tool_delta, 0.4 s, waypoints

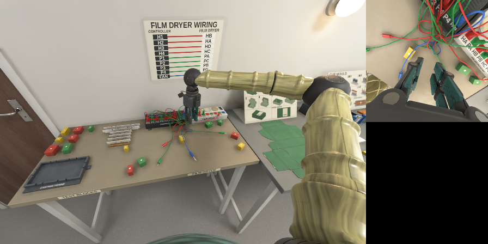R 47 468 637, 1 100 -2, 78 1 62, 29. Base. Head -17 38. Camera 610, 0 61 79, 100 0 0

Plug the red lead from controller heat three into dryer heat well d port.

R483550498498499431500 B500500500
